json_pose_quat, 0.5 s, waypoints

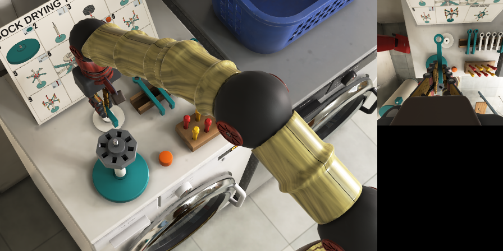R 733 -44 264, 0 0 -100, -23 -97 0, 11. Base. Camera 253 344 1496, 22 -35 -91, -78 -62 5
{"arm": {"position": [0.733, -0.044, 0.264], "rotation": [0.002, 0.993, -0.118, 0.000], "gripper": 0.011}, "base": [0.000, 0.000, 0.000]}

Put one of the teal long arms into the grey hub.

{"arm": {"position": [0.731, -0.016, 0.250], "rotation": [-0.001, 0.993, -0.118, -0.003], "gripper": 0.000}}
